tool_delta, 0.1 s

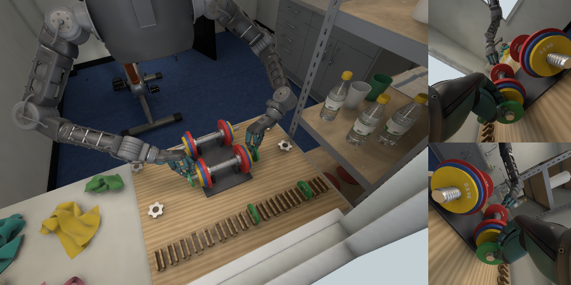R -147 673 410, 43 83 -36, 88 -29 38, 6, tips 14 36 124, 24 56 125, 6 57 126, -10 43 56. L 117 667 518, -11 90 -42, 88 28 38, 6, tips 14 -36 124, 24 -56 125, 6 -57 126, -10 -43 55. Base. Camera 788, -5 77 64, 100 7 0

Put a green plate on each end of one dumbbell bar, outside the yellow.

R501499501496500502504t501499500i500502500m500501500r500499500 L501500501504501498504t501502500i500498500m500499499r500500500 B500500500
